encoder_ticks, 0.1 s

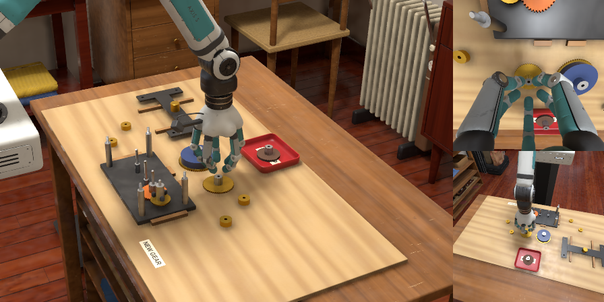R joints -2 45 105 0 30 -33, 577 21 832, 0 0 -100, 81 58 0, 30, tips 0 -23 146, 23 -7 147, 14 19 146, -13 19 146, -22 -7 146. Torso joints 724. Base. Camera -70 -1248 1748, 39 75 -53, 89 -46 1
2021,2561,3237,2043,2394,1674,30,0,-23,146,23,-7,147,14,19,146,-13,19,146,-22,-7,146,724,0,0,2048

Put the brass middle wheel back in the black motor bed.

2021,2577,3230,2043,2385,1674,31,0,-23,146,23,-7,147,14,19,146,-14,18,146,-22,-7,146,724,0,0,2048
